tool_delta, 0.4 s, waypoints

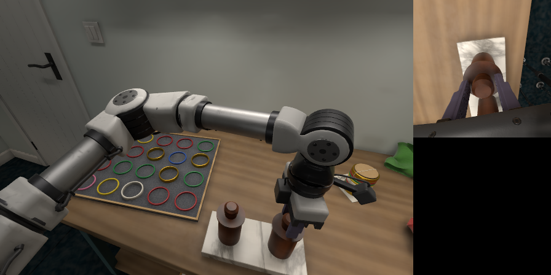R 167 403 236, 0 100 1, -14 1 -99, 41. Base. Camera 538, -1 60 80, 100 2 0

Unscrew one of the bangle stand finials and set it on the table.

R500501500500501614500 B499500500
